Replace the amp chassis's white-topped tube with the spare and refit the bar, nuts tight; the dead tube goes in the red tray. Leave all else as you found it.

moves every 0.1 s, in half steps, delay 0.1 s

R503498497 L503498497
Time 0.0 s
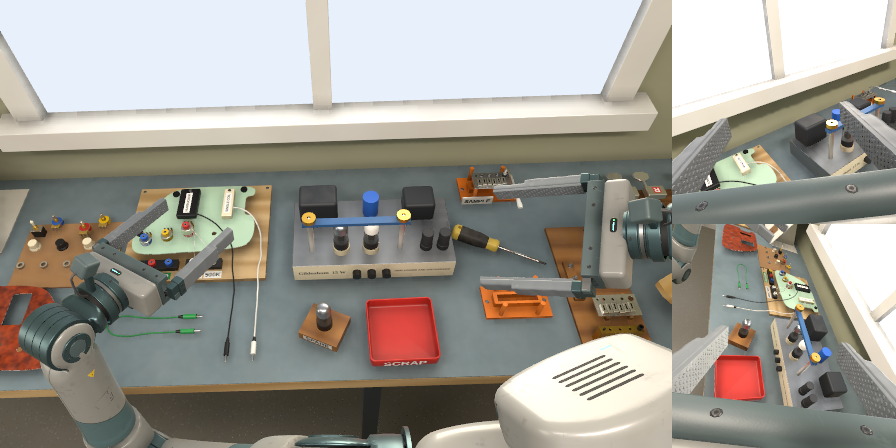C552 R547654363420549535524473593128e656670381 L436669385550516585586495450128e410740308

R503496497 L503494497
R503488497e500492500 L502486496e500488500
R501474498e500480500 L501474498e500476500
R501460498e500466500 L501460498e502462501
R502448496e500454500 L503448497e499450502
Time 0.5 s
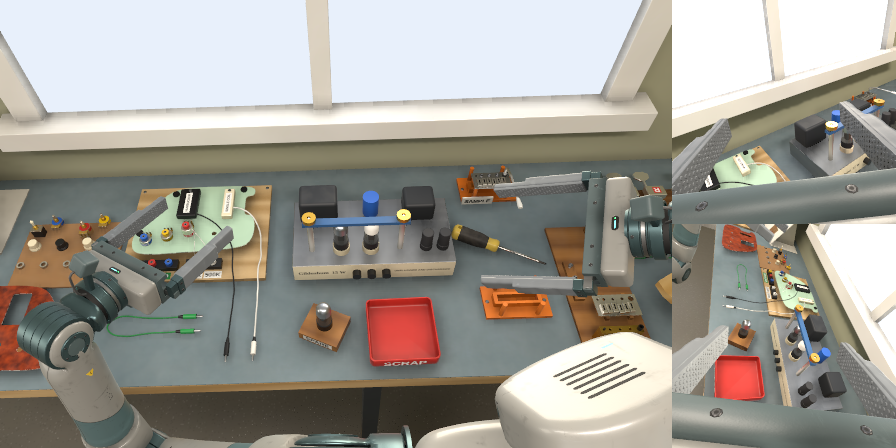C552 R547652363420549534524473593128e656667381 L436667385550516585586495450128e410736308

R503436497e500444500 L503436497e495440502
R503436497e500442500 L503434497e495438502
R503436497e500442500 L501434498e495438502
R502440496e500446500 L501438498e497442501
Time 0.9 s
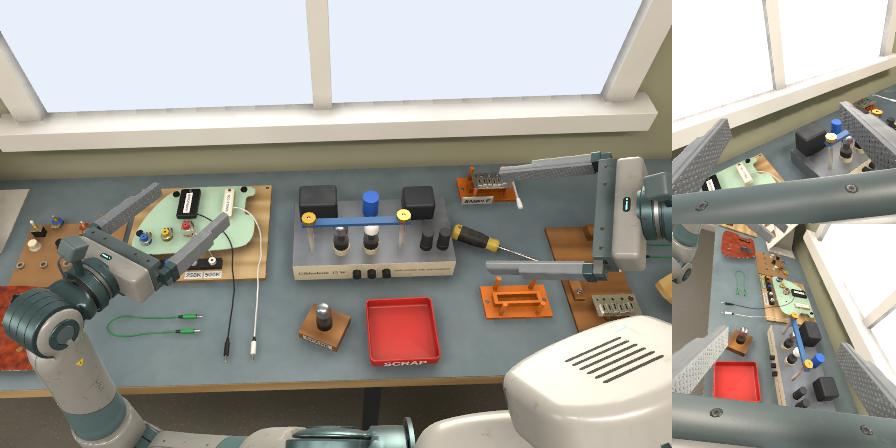C552 R547643363420549534524473593128e656659381 L436658385550516585586495450128e409729308

R501444498e500450500 L503444499e502446501
R501442498e500448500 L503442497e502444501
R503442497e500448500 L503440497e502444501
R503440497e500446500 L502438496e500442500
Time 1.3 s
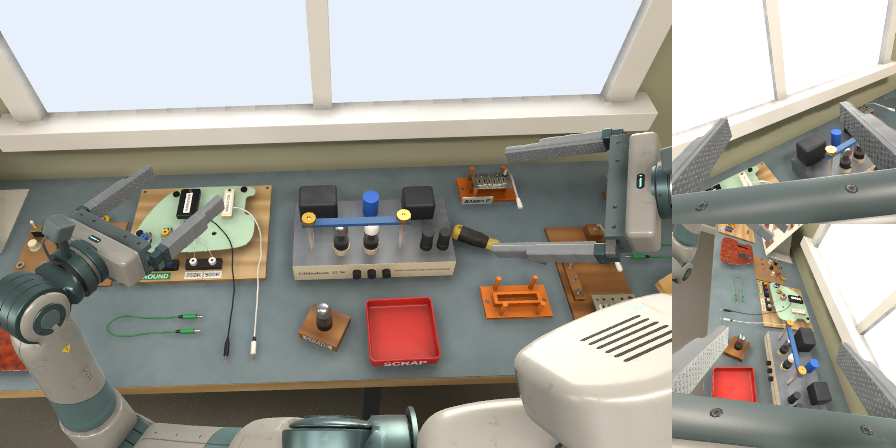C552 R547632364420549534524473593128e656647381 L436648386550516585586494450128e409717308

R503442497e500448500 L502440496e500444500
R502446496e500452500 L503444497e502448501
R502446496e500452500 L503446497e502448501
R502444496e500450500 L503444497e501446503
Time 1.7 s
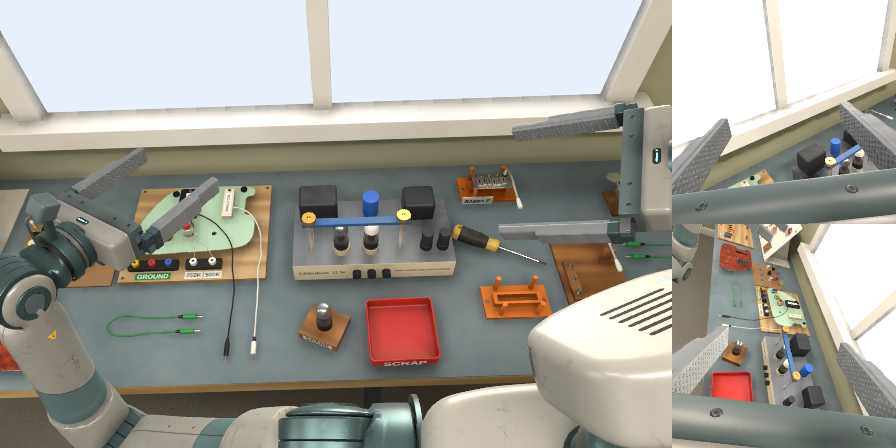C552 R547623363420549534524473593128e656638381 L436638385550516585586495450128e409708308

R503444497e500450500 L503444499e502448501
R503442497e500450500 L502442496e500444500
R503444497e500450500 L502442496e500446500
R503446497e500450500 L502444496e500446500
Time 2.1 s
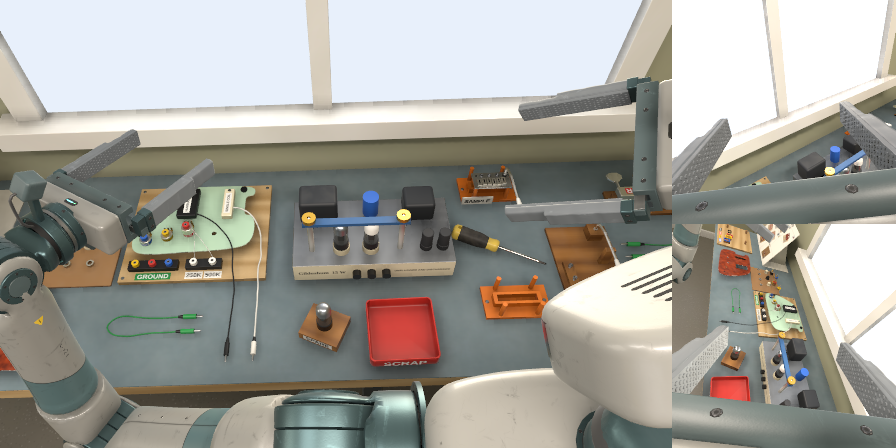C552 R547614363420549534524473593128e656629381 L436629385550516585586495450128e409699308

R502448496e502454501 L503448497e504450502
R503456499e503460499 L503456499e509458499
R503468499e503472499 L503466497e509468499
R503482497
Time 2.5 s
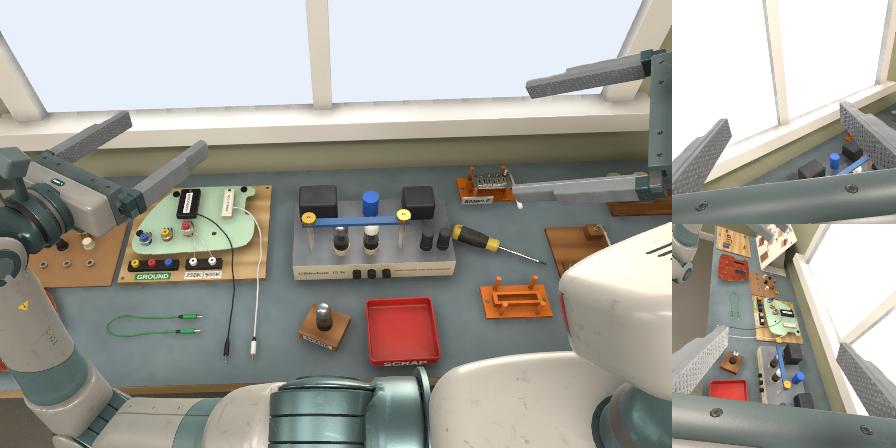C552 R547606363420549534524473593128e656622381 L436621385550516585586495450128e410691308

hold
hold
hold
B496502500
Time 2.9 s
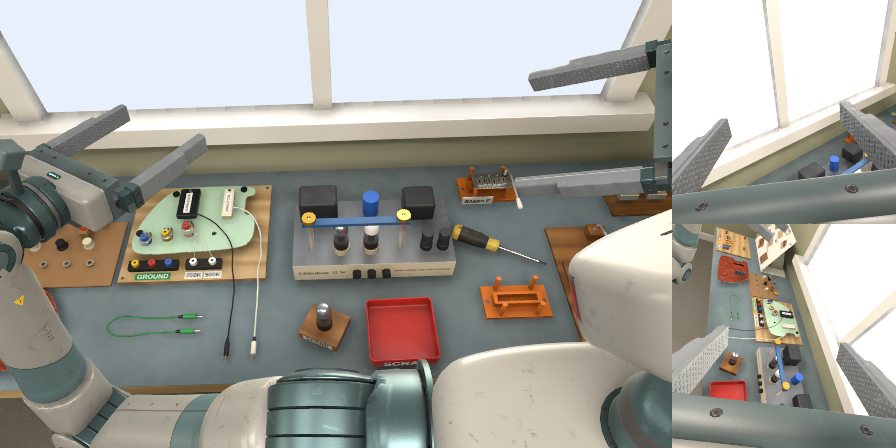C552 R547605363420549534524473593128e656621381 L436620385550516585586494450128e410690308

B486507501
B471515503
B459521504
B453524504
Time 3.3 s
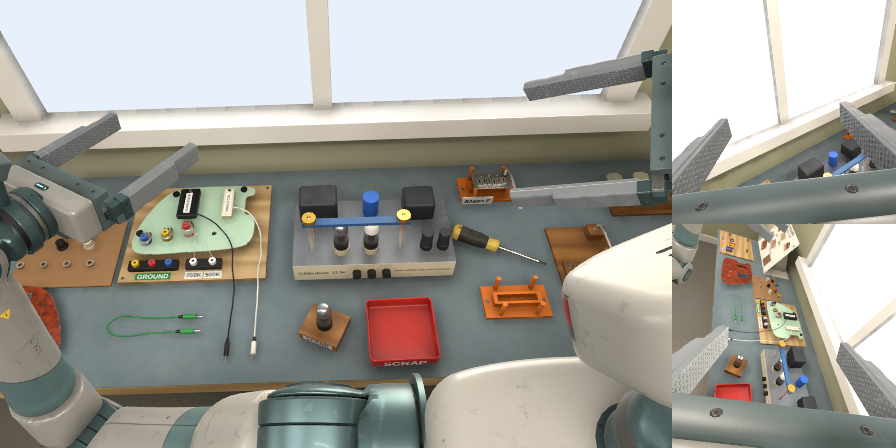C552 R542605354420549534523474594128e650620372 L431620375549517585587495451128e404690296

B455523504
B463519504
B476512503
hold
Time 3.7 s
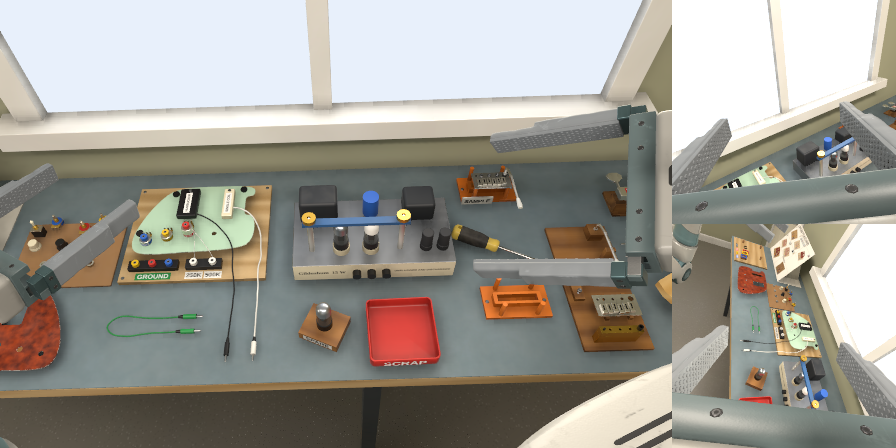C552 R531604335420549533522473594128e641621356 L419620355549516586587494451128e396690279

L510498511
hold
hold
hold
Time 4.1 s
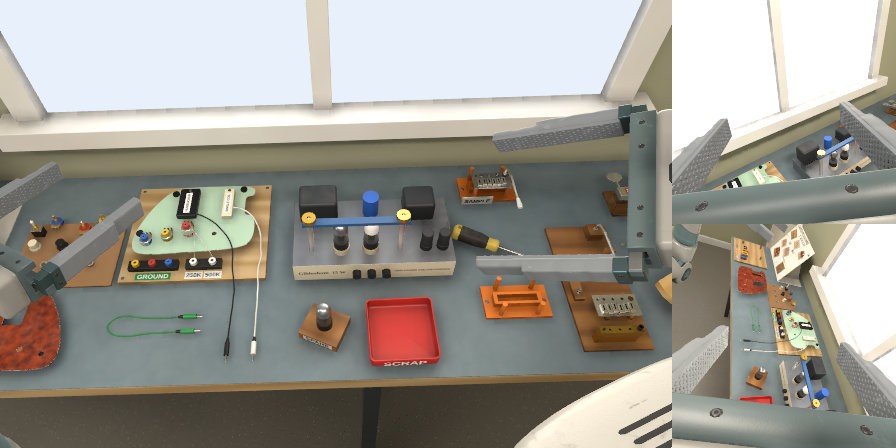C552 R533605339419549533522474594128e641621357 L421620359549517586587495452128e396690279

hold
hold
hold
hold
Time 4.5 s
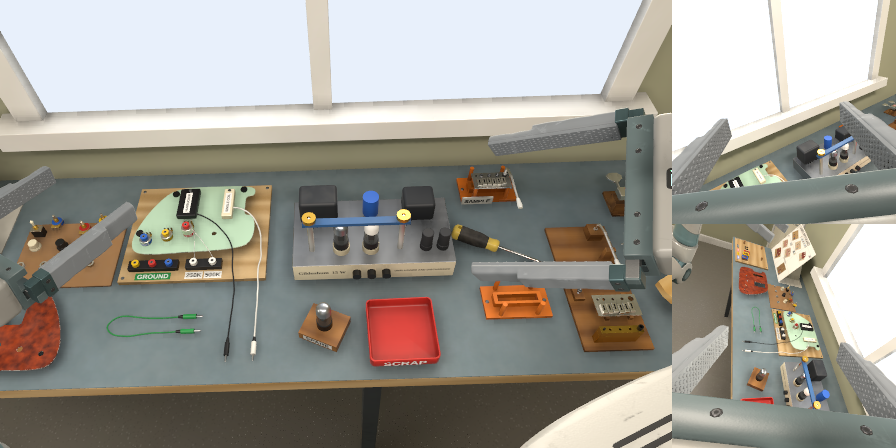C552 R532605337420549533522473594128e640621357 L420620357549516586587494452128e396690279

hold
R502498496
hold
hold
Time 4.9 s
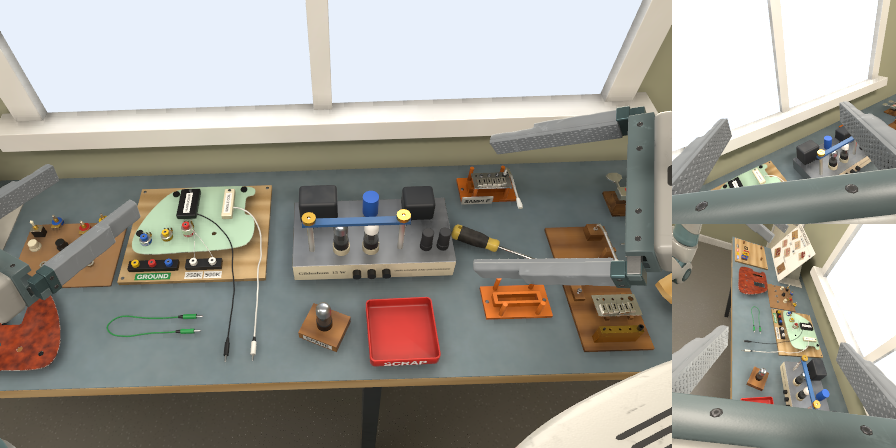C552 R532605337419549533522473594128e640621357 L420620357549516586587495452128e396690279

L523518517498504521493
L545540537494508543483
L566562555491514566500
L577574564488520578491
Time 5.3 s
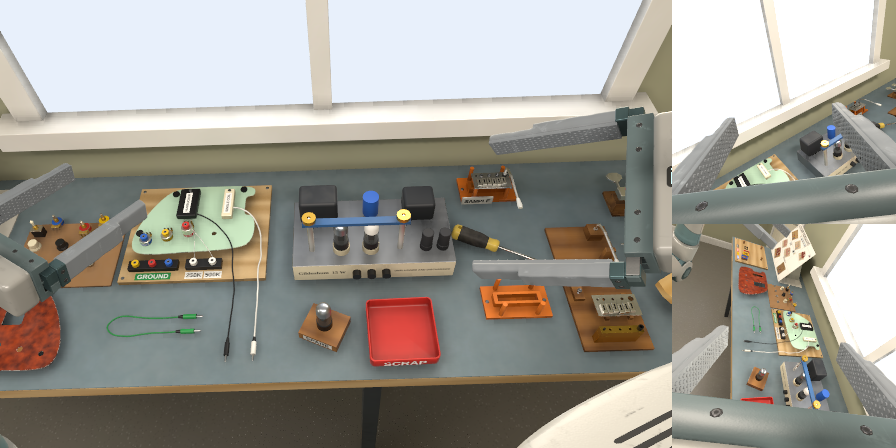C552 R532605337419549533522473594128e640621357 L426625362548527584585510448111e393687279

L581578566486526581500
L581578564485532579491
L575574559486534572500e453386538
L566568553485534565500e465392555
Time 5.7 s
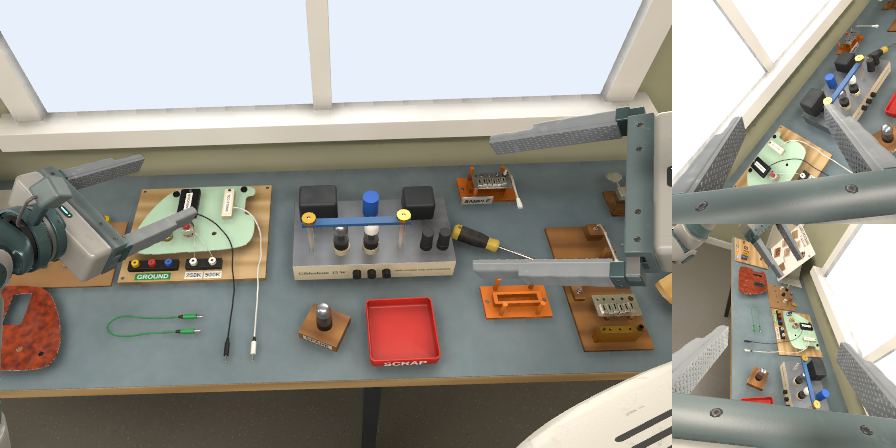C552 R532605337420549533522473594128e640621357 L439638374542554573564539434093e384670283

L561564550485534559490e488414578
L559560550484536556500e515444607
L559560550483538554491e539470626
L566562553481544555500e562484644
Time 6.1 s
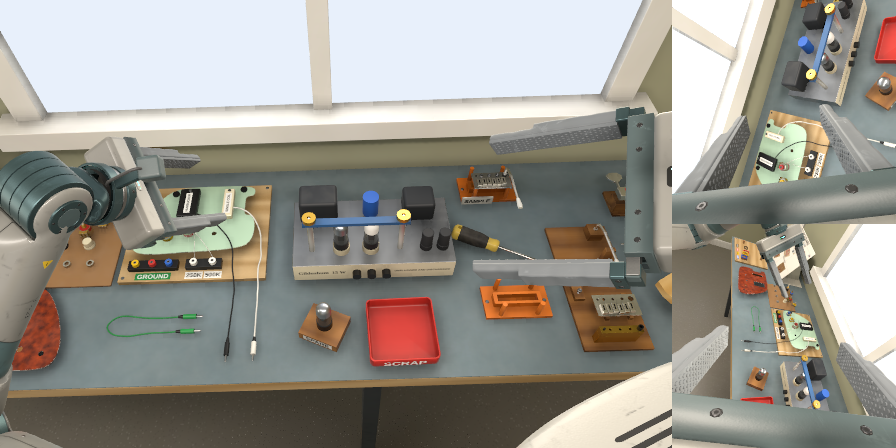C552 R532605337420549533522473594128e640620357 L448649382534573559534549420074e384658298

L573566558477552558490e581486655
L578570560474558559500e585470650
L582572562472562555491e579446635
L580572561471566553500e577424623
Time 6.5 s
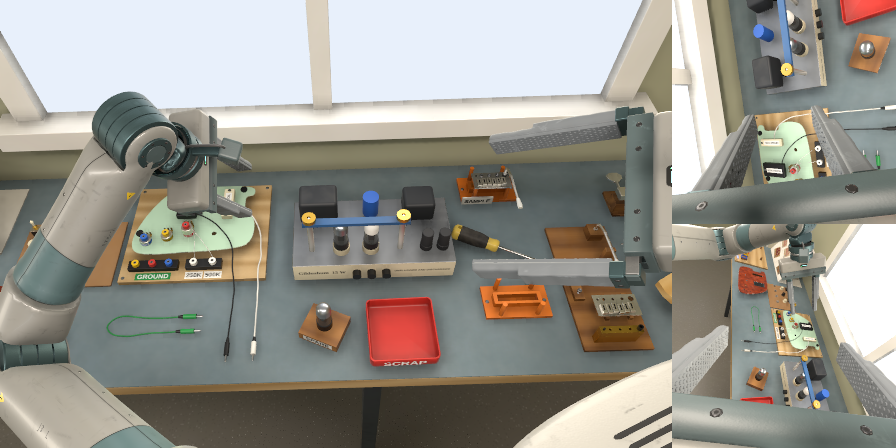C552 R532605337420549533522473594128e640620357 L460661393523590538492541409055e397654322

L578572560466568548491e582414617
L577572559464568543500e593412612
L577570559462568538500e609410611
L563570551468558530500e599424589
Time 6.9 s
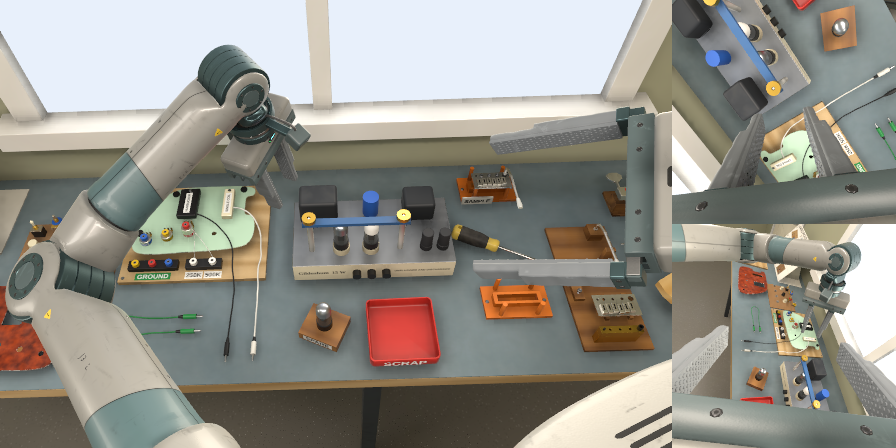C552 R532605337420549533522473594128e640620357 L473673403508599511449514415046e411640341

L545568537477542518500e571450557
L524556519487524510500e543474532
L510534507497510503497e519496512
Le508500506
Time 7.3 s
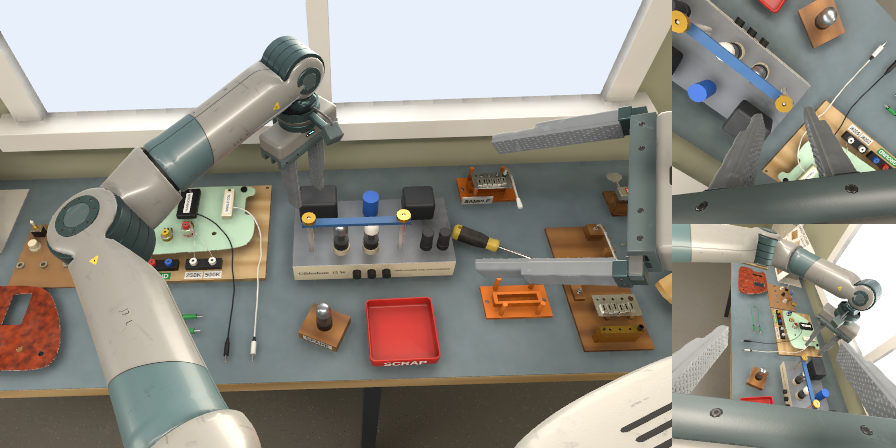C552 R532605337419549533522473594128e640620357 L479683408500600499433499426043e421633348

hold
hold
L501500498500500500500
hold
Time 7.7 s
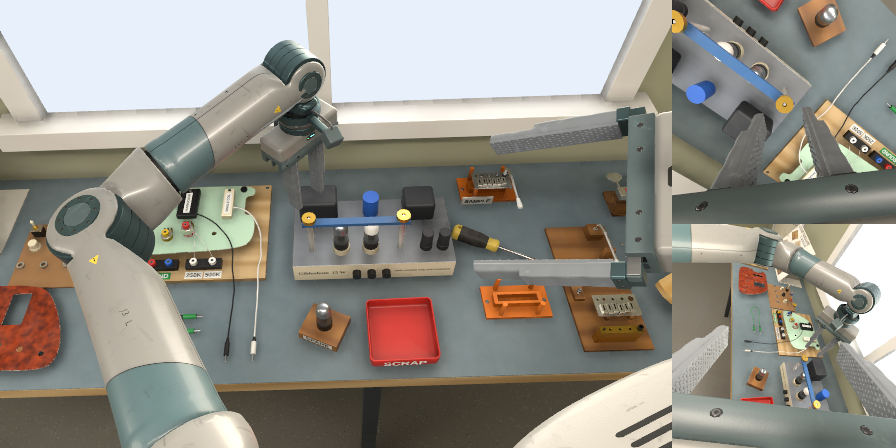C552 R532605337419549533522473594128e640620357 L479684408500600500433500426043e421633348

L502498496
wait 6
L502496496
hold
hold
hold
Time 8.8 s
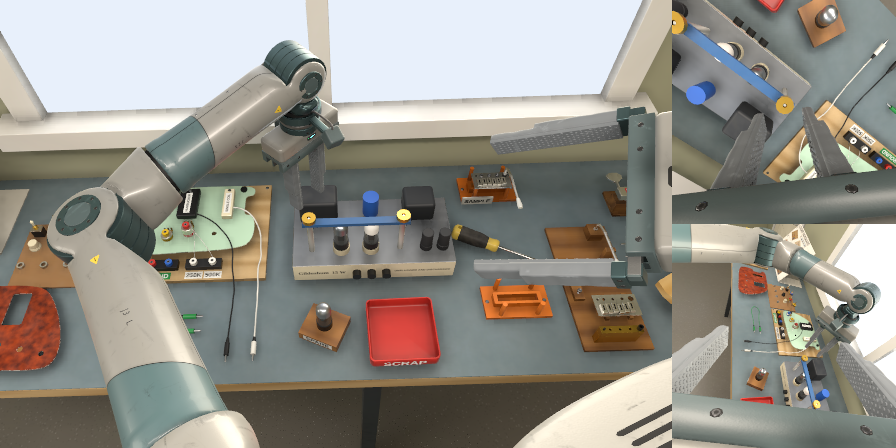C552 R532605337419549533522473594128e640620357 L479684408500600500433500426043e421633348

L499502497
L499528497500496500500
L497556497500494500500
L497572497500494500500
L499570497500494500495
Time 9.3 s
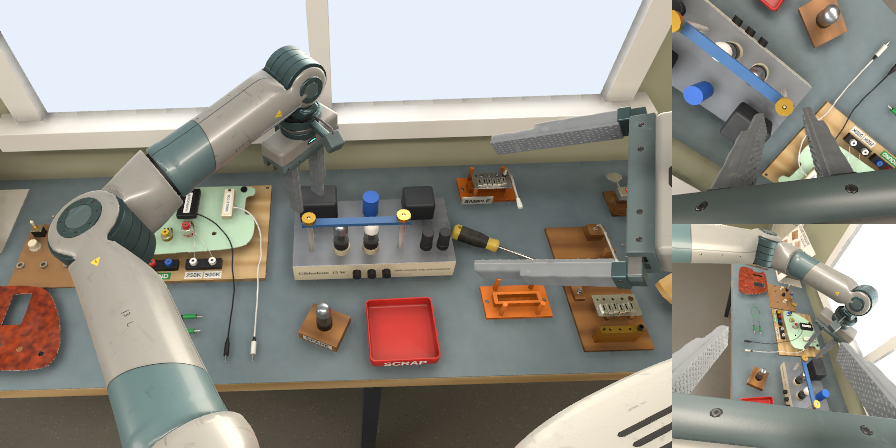C552 R532605337419549533522473594128e640620357 L479689408500600500434500425043e420636348

L499562497
L501552498
L501534498
L501516498
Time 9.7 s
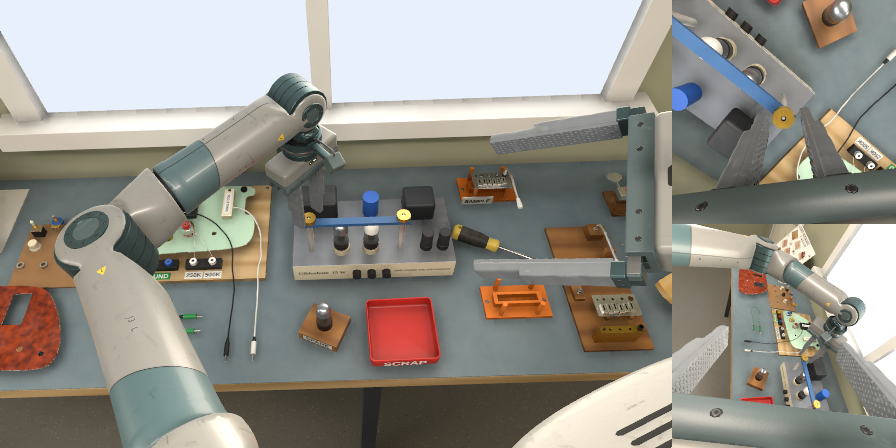C552 R532605337419549533522473594128e640620357 L479700408500600499436499423038e420641347

hold
hold
hold
L501498498500500500462
hold
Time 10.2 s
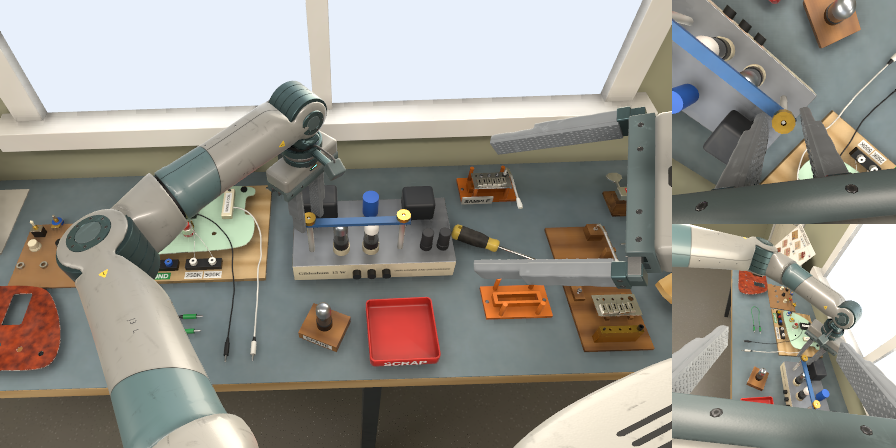C552 R532605337419549533522473594128e640620357 L479701408500600500436500423038e420642347

hold
hold
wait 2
L500498496500454500500
L501498498500410500500
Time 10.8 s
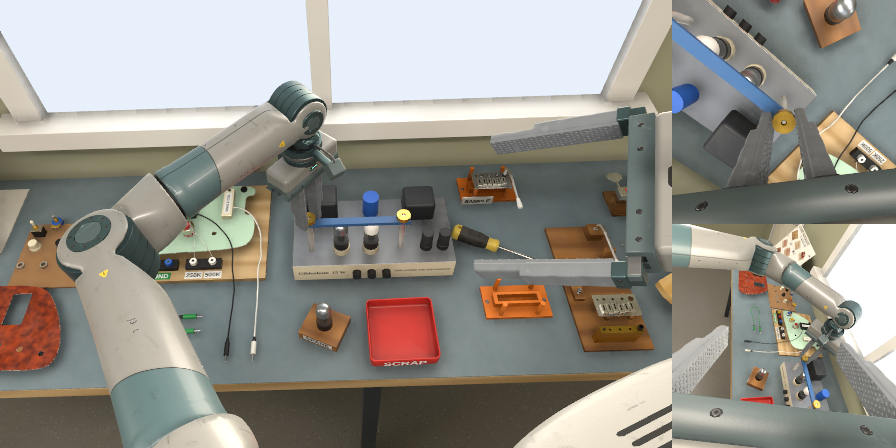C552 R532605337419549533522473594128e640620357 L479701408500600500436500423026e420642347

L501498498500372500500
L501498498500360500500
L501498498500356500500
L501498498500356500500
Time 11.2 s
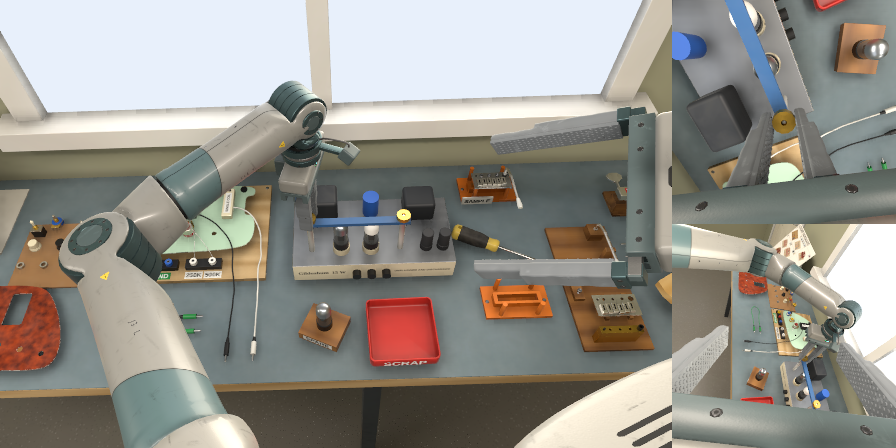C552 R532605337419549533522473594128e640620357 L479701408500600500500500400026e420644347

L501498498500356500500
L501498498500356500500
L501498498500356500500
L501498498500356500500
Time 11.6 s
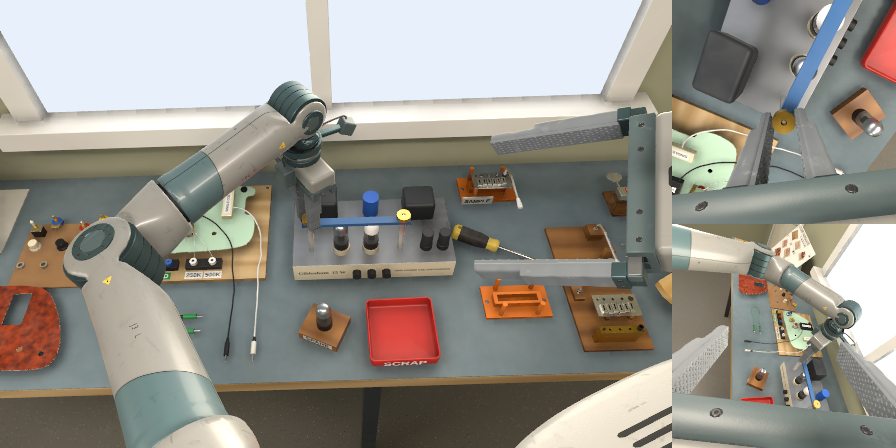C552 R532605337419549533522473594128e640620357 L479701408500600500573500432026e421646346

L501498498500356500500
L501498498500354500500
L501498498500354500500
L499498497500356500500
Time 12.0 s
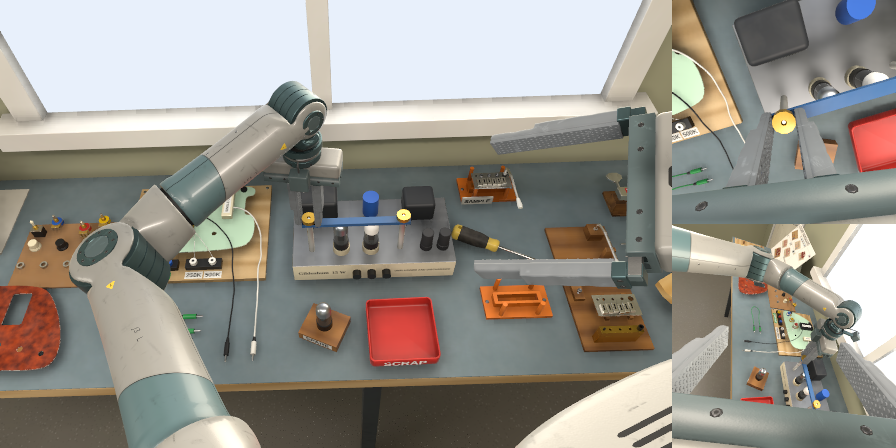C552 R532605337419549533522473594128e640620357 L479701408500600500600500508026e422649346

L499498497500356500500
L499498497500356500500
L499498497500354500500
L499498497500356500500
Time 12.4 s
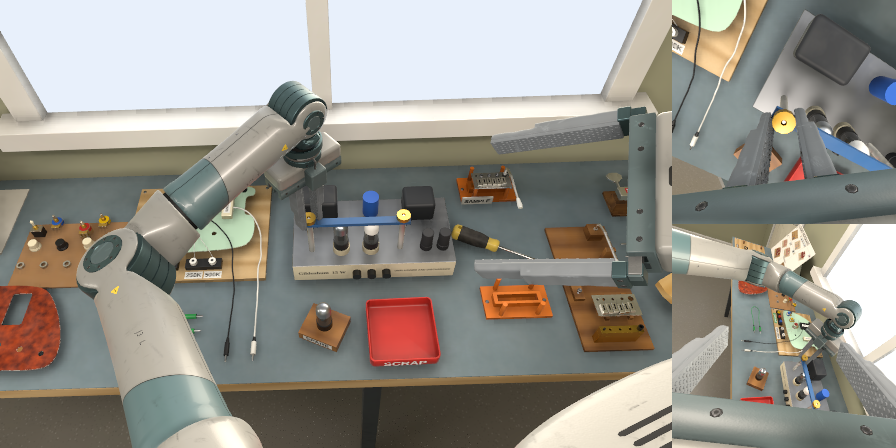C552 R532605337419549533522473594128e640620357 L479701408500600500562500578026e423652346

L499498497500356500500
L499498497500364500500
L499498497500400500500
hold
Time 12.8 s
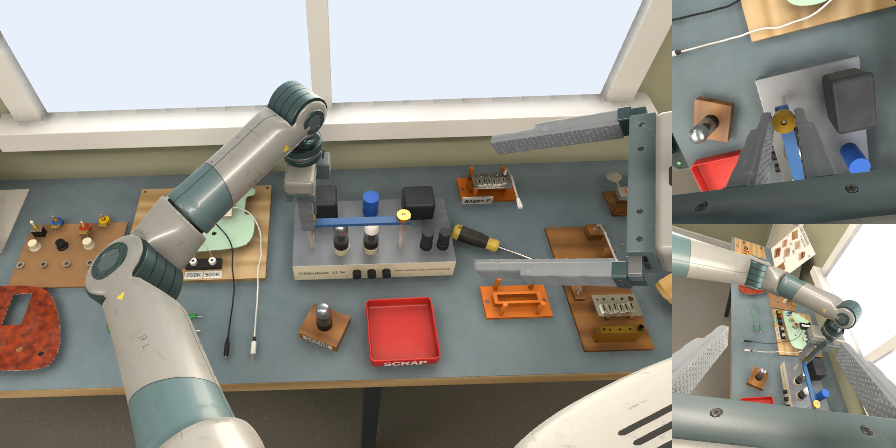C552 R532605337419549533522473594128e640620357 L479701408500600500487500599026e425656346

hold
hold
hold
hold
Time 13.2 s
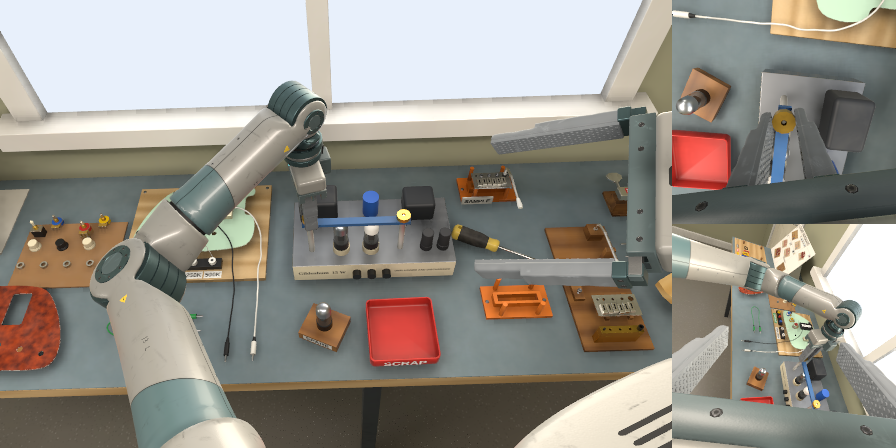C552 R532605337419549533522473594128e640620357 L479701408500600500472500596026e425656346

L499498497500500500510
hold
hold
hold
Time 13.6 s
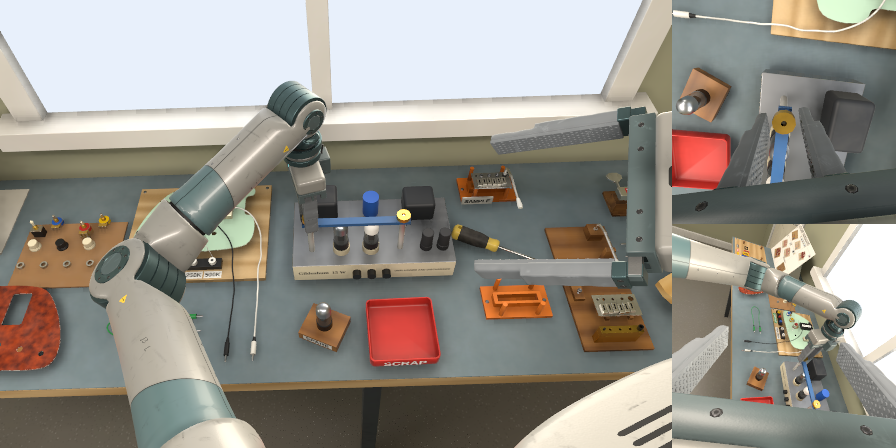C552 R532605337419549533522473594128e640620357 L478701408500600500472500596036e425656346

L501498498500526500500e498482506
L501498498500570500500e484452506
L501498498502610501500
L499496497502632501500
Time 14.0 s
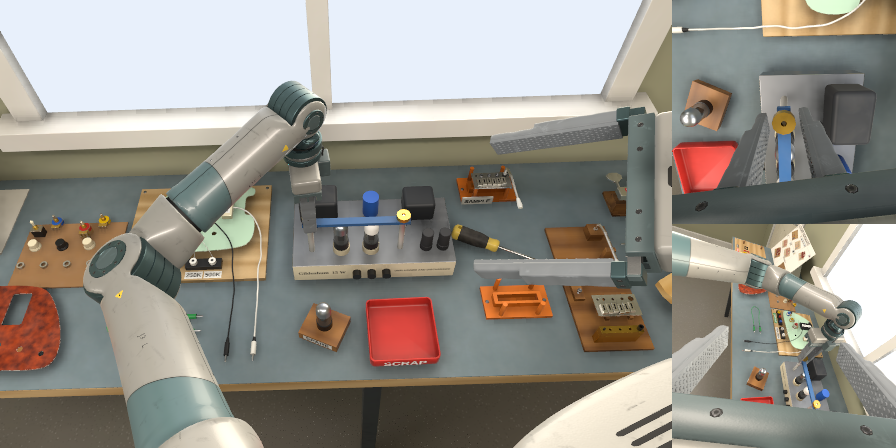C552 R532605337419549533522473594128e640620357 L478701408500600500502500600036e423651346

L502498496500642500500
L501496498500644500500
L501498498500646500500
L501498498500644500500
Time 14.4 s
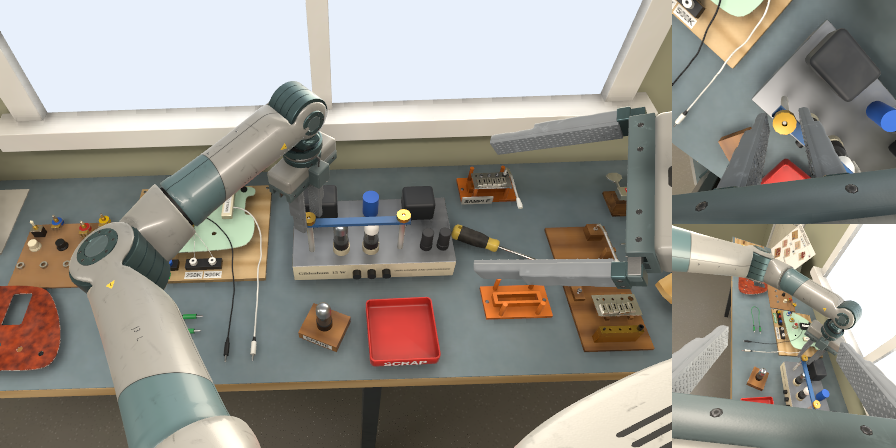C552 R532605337419549533522473594128e640620357 L478701408500600500566500575036e422648346

L502498496500644500500
L502498496500644500500
L501496498500646500500
L501496498500646500500
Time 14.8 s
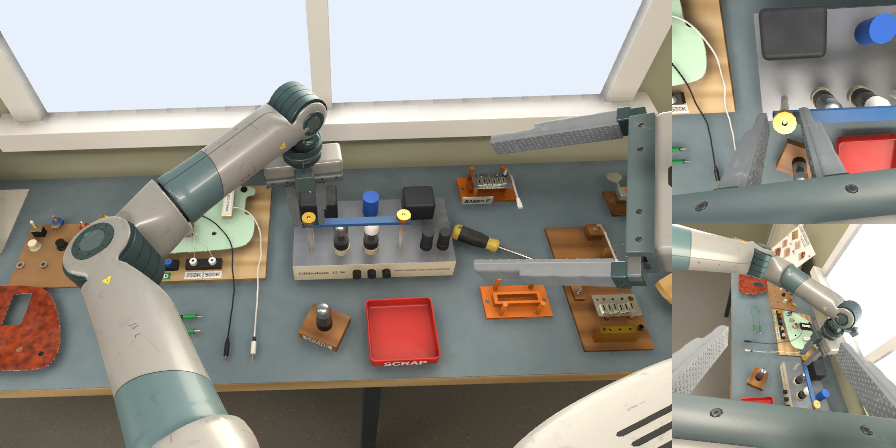C552 R532605337419549533522473594128e640620357 L479701408500600500600500491036e421644347

L501498498500646500500
L501498498500644500500
L501498498500644500500
L501498498500644500500
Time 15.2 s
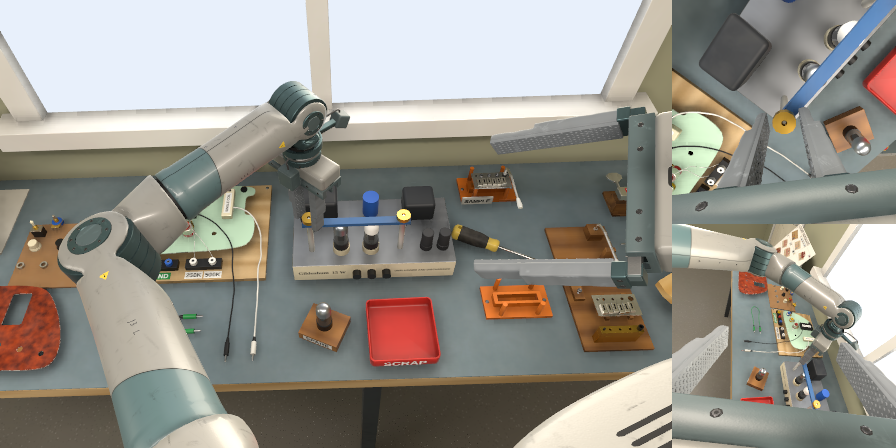C552 R532605337419549533522473594128e640620357 L479701408500600500561500421036e420642347

L500498496500646500500
L500498496500646500500
L501498498500646500500
L501496498500644500500
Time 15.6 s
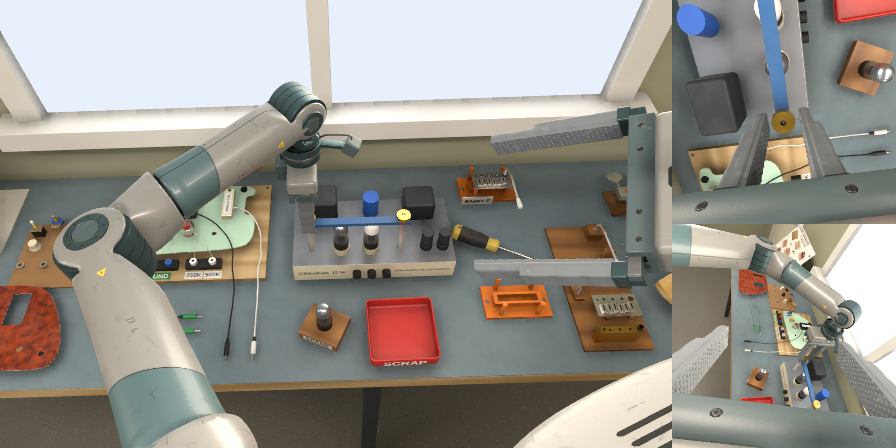C552 R532605337419549533522473594128e640620357 L479701408500600500483500402036e419640347

L501498498500644500500
L502498496500644500500
L502498496500646500500
L501498498500646500500
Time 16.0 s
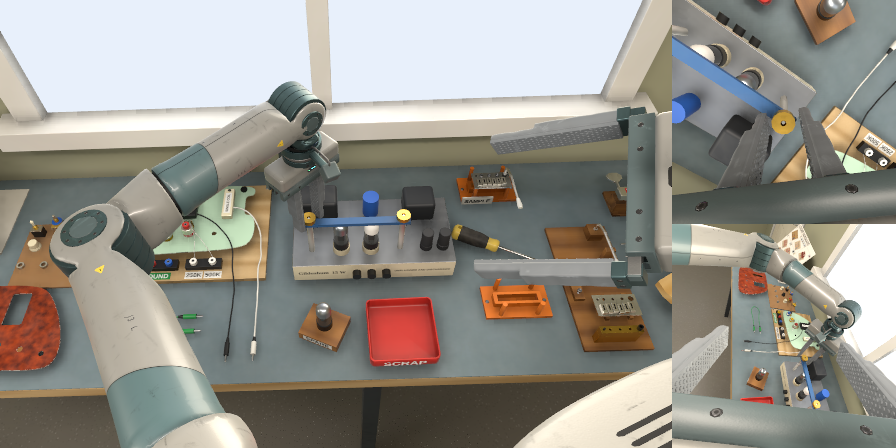C552 R532605337419549533522473594128e640620357 L479701408500600500422500437036e419639347

L501498498500646500500
L501498498499644502500
L501496498500620500500
L502496496500576500500
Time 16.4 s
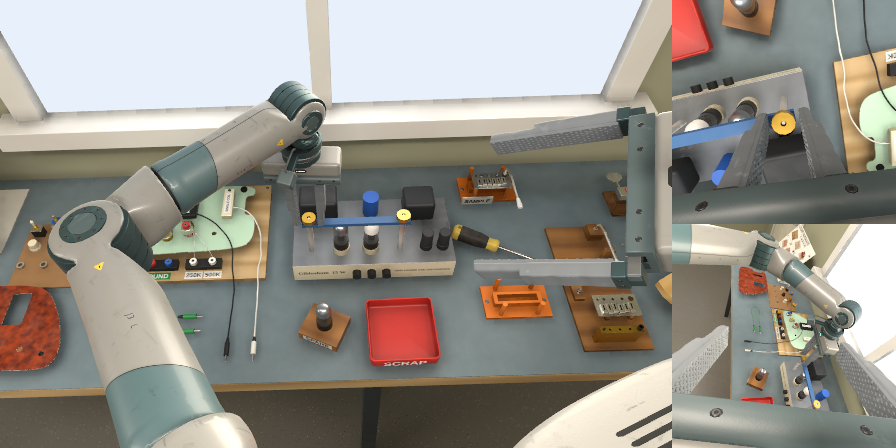C552 R532605337419549533522473594128e640620357 L479701408500600500403500523036e419637347

hold
hold
hold
hold
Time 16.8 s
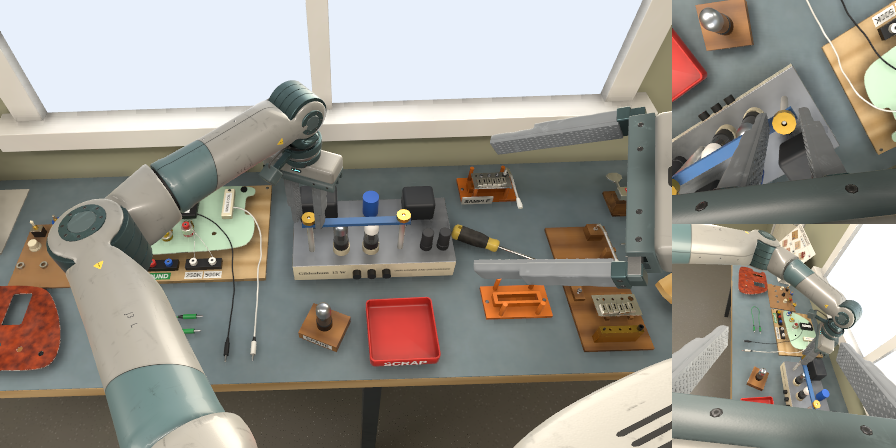C552 R532605337419549533522473594128e640620357 L479701408500600499407501538036e419637347

L501498498502500501464
hold
hold
hold
L501498498500476500500
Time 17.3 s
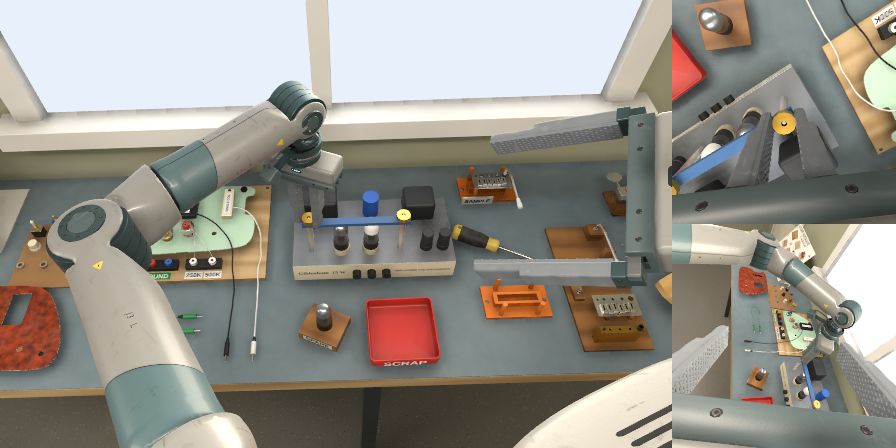C552 R532605337419549533522473594128e640620357 L479701408500600500407500538025e419637347

L501498498500432500500
L501498498500390500500
L501498498500366500500
L501498498500358500500
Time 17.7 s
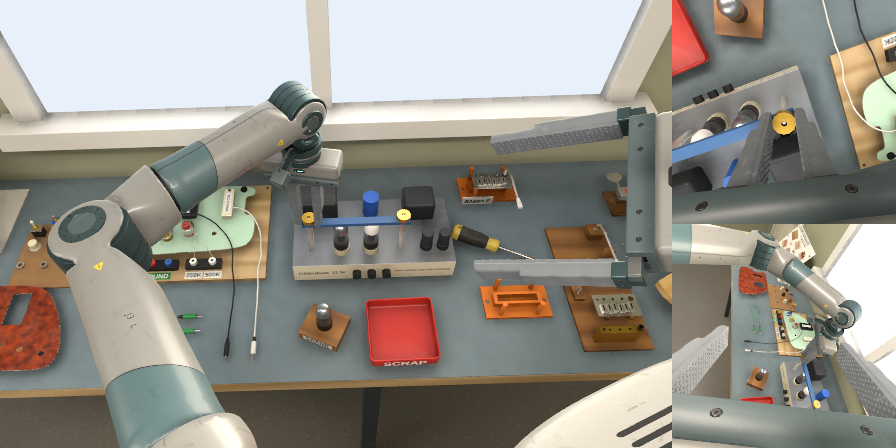C552 R532605337419549533522473594128e640620357 L479701408500600500400500499025e419638347

L501498498500356500500
L501498498500354500500e506506502
L501498498500354500500
L499498497500354500500
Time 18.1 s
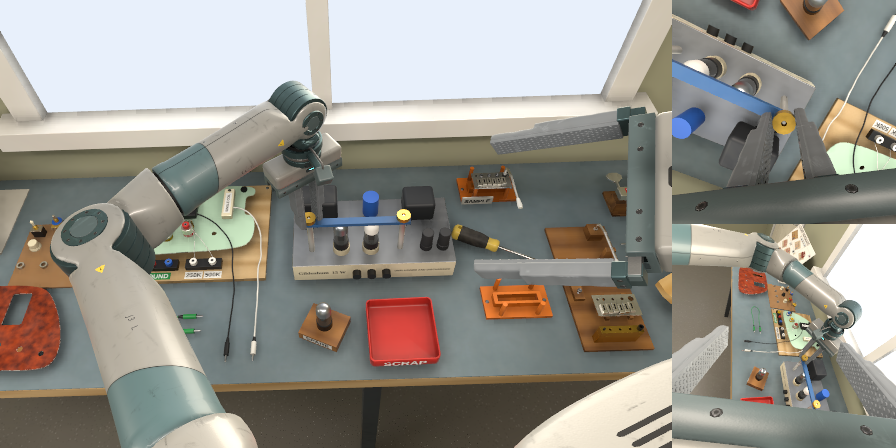C552 R532605337419549533522473594128e640620357 L479701408500600500425500434025e419639347

L499498497500354500500
L499498497500354500500
L499498497500354500500
L499498497500354500500
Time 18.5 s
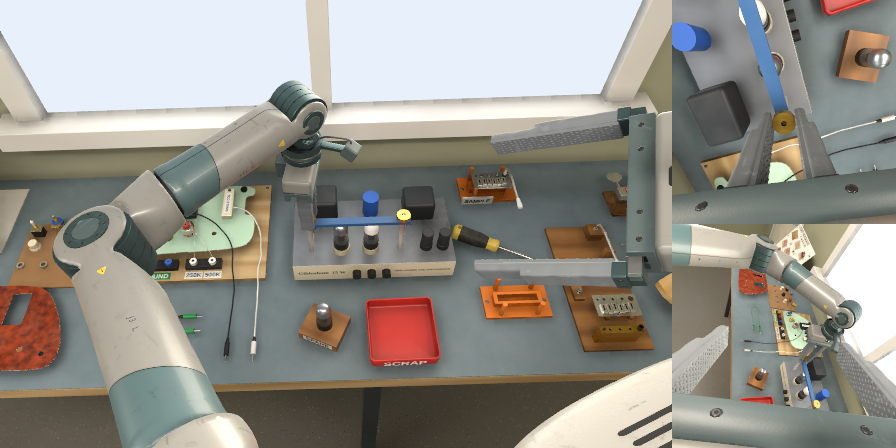C552 R532605337419549533522473594128e640620357 L479701408500600500509500400025e420641347

L499498497500354500500
L499498497500354500500
L500498496500356500500
L500498496500356500500
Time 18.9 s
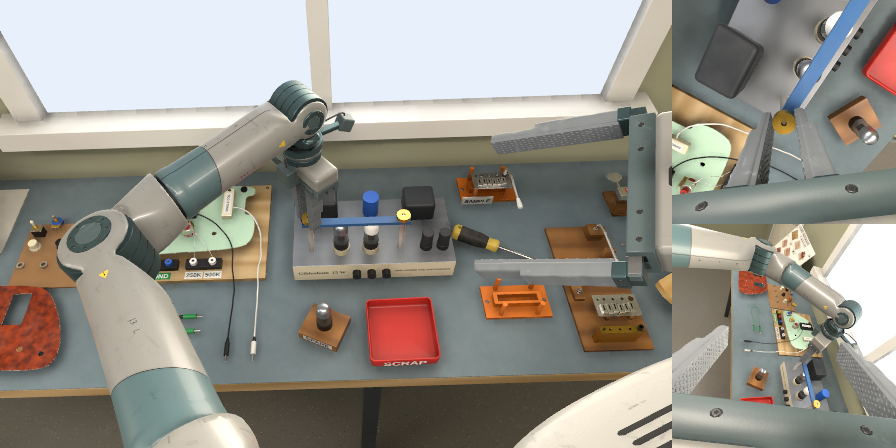C552 R532605337419549533522473594128e640620357 L479701408500600500573500432025e420642347

L500498496500356500500
L500498496500354500500
L500498496500354500500
L500498496500354500500
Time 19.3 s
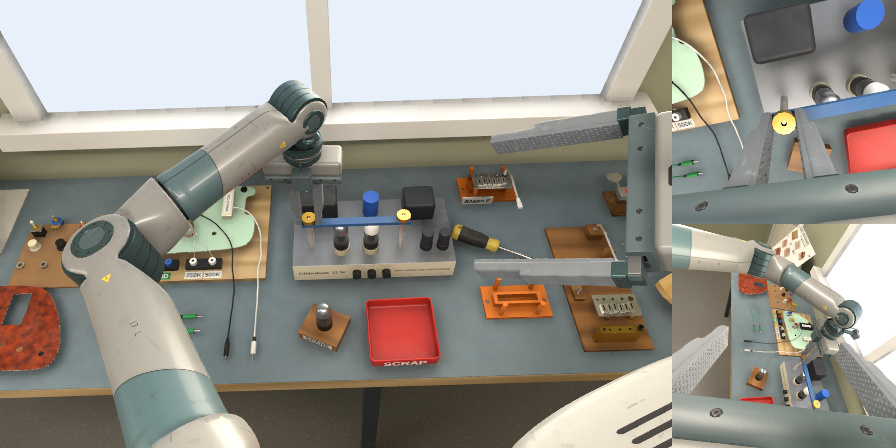C552 R532605337419549533522473594128e640620357 L479701408500600500598500518025e421645347

L500498496500354500500
L502498496500354500500
L502498496500354500500
L502498496500356500500
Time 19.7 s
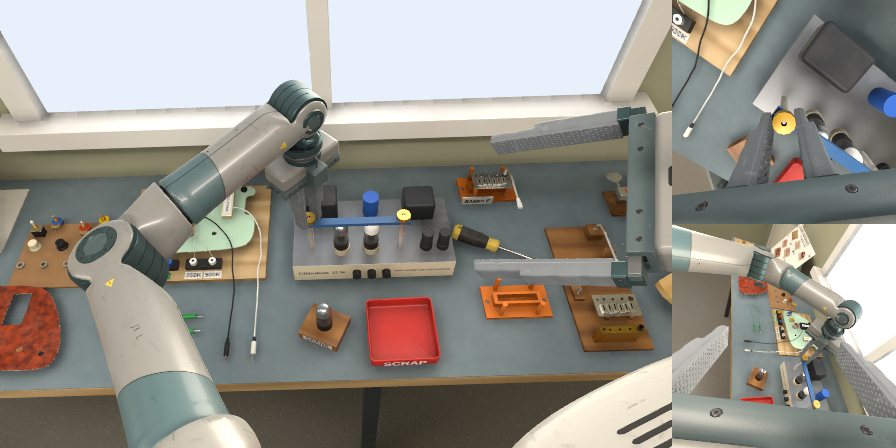C552 R532605337419549533522473594128e640620357 L479701408500600500562500579025e422647346

L502498496500356500500e508514501
L502498496500380500500
L502498496500422500500
hold
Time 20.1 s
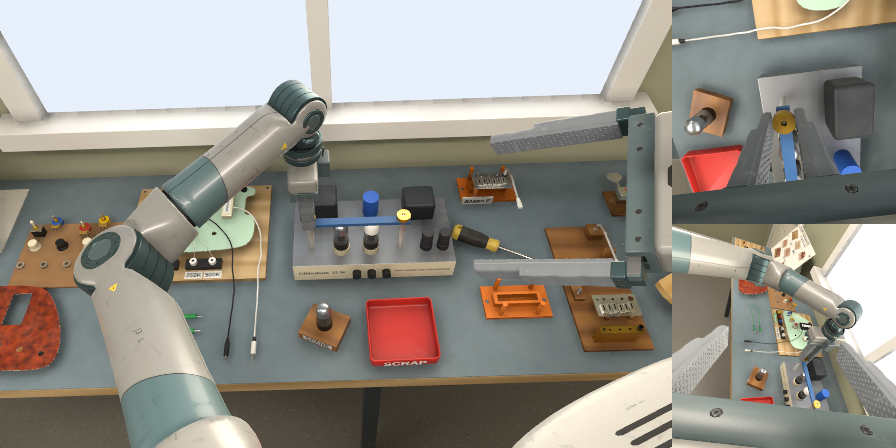C552 R532605337419549533522473594128e640620357 L479701408500600500480500598025e423650346

hold
hold
hold
L502498496500500500510
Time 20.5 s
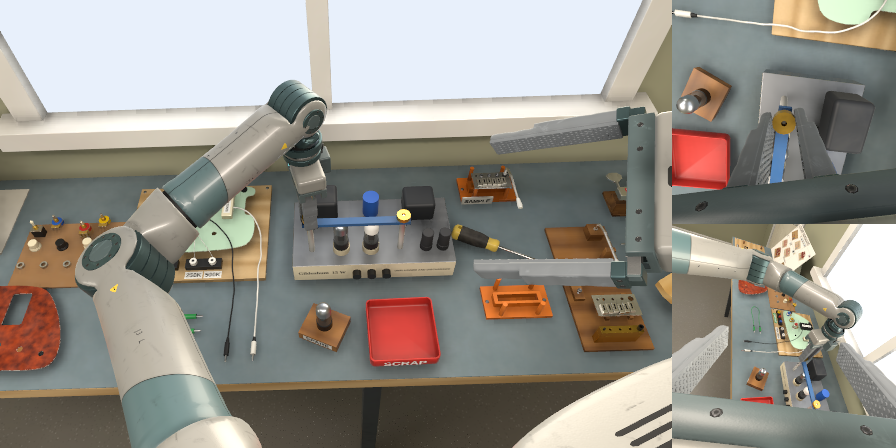C552 R532605337419549533522473594128e640620357 L479701408500600500471500596025e423650346

hold
hold
L501498498
L501498498500508500500
L501498498500546500500
